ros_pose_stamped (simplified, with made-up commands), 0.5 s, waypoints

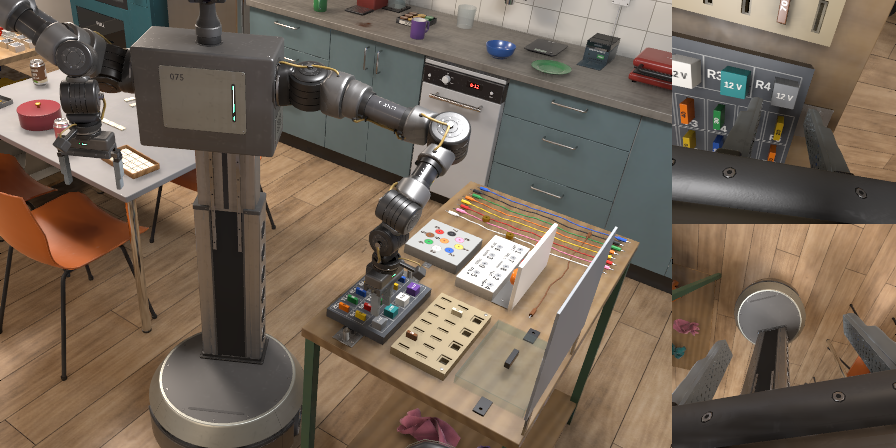R 379 -199 355, 0 0 -100, 0 -100 0, 110. L 381 491 72, 0 0 -100, 86 -51 0, 42. Base. Camera 1693 430 1169, -83 -4 -55, -9 99 6
right_pose: {position: {x: 0.3787, y: -0.1995, z: 0.3553}, orientation: {x: 1.000, y: -0.001, z: 0.000, w: 0.000}}
right_gripper: {position: 0.1100}
left_pose: {position: {x: 0.3811, y: 0.4913, z: 0.0721}, orientation: {x: -0.868, y: -0.497, z: 0.000, w: 0.001}}
left_gripper: {position: 0.0417}
base: {forward: 0.0000, left: 0.0000, turn_left: 0.000}

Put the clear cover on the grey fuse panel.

right_pose: {position: {x: 0.3785, y: -0.1994, z: 0.3552}, orientation: {x: 1.000, y: 0.000, z: 0.000, w: 0.000}}
left_pose: {position: {x: 0.3810, y: 0.4915, z: 0.0721}, orientation: {x: -0.868, y: -0.497, z: 0.000, w: 0.001}}
base: {forward: 0.0000, left: 0.0000, turn_left: 0.033}
